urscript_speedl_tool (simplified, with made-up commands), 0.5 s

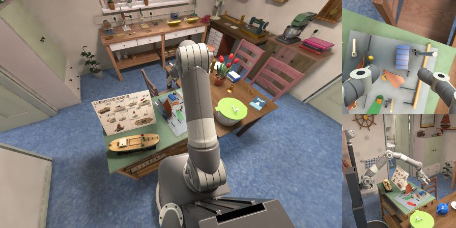R 15 637 787, -22 94 24, 74 1 67, 57, tips 0 -41 176, 30 125 157, 0 39 178, -30 124 158. Camera 870, 0 82 58, 100 0 0

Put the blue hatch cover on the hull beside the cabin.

speedl(in_tool([-0.078, 0.024, 0.232, -0.01, 0.01, 0.05]), a=5)
rq_move(159)
set_thumb([0.000, 0.000, 0.000])
set_index([0.000, 0.000, 0.000])
set_middle([0.000, 0.000, 0.000])
set_ring([0.000, 0.000, 0.000])
